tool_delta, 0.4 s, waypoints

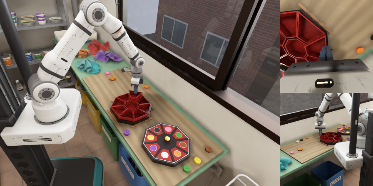R 16 702 937, 0 100 0, 21 0 98, 2. Base. Camera 1601, 4 61 79, 100 -6 0

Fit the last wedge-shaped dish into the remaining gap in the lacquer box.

R500500512500500500498
